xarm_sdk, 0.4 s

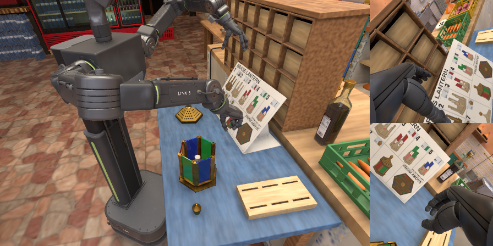R 560 -31 222, 0 0 -100, 73 68 1, 15, tips 12 26 105, 20 54 106, 6 54 105, -9 34 56, -18 33 50. L 478 338 386, 0 0 -100, -100 0 0, 81, tips 13 10 103, 18 -89 104, 3 -90 105, -11 -90 102, -24 -88 86. Base. Camera 668 -612 683, -35 72 -60, 92 40 -6
right.set_servo_cartesian([560.4, -31.2, 222.2, 179.7, 0.0, 132.8])
right.set_gripper_position(162)
right.move_thumb(12.2, 25.6, 104.9)
right.move_index(19.6, 53.6, 105.6)
right.move_middle(5.6, 53.6, 105.2)
right.move_ring(-8.6, 33.6, 55.6)
right.move_little(-17.6, 33.0, 49.9)
left.set_servo_cartesian([477.6, 338.4, 386.1, 179.9, -0.1, -90.0])
left.set_gripper_position(850)
left.move_thumb(12.6, 10.3, 103.3)
left.move_index(17.7, -89.0, 104.3)
left.move_middle(3.3, -89.5, 105.2)
left.move_ring(-10.6, -90.1, 102.1)
left.move_little(-23.7, -87.9, 85.7)
base.move(0.0, 0.0, 0.0)

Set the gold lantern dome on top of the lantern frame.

right.set_servo_cartesian([496.5, 35.9, 202.4, 179.8, 0.1, 143.5])
right.set_gripper_position(398)
right.move_thumb(12.2, 13.8, 105.0)
right.move_index(19.6, 63.9, 105.6)
right.move_middle(5.6, 63.9, 105.2)
right.move_ring(-8.7, 33.5, 55.5)
right.move_little(-17.3, 33.1, 50.1)
left.set_servo_cartesian([477.5, 337.9, 386.3, 179.9, -0.2, -90.0])
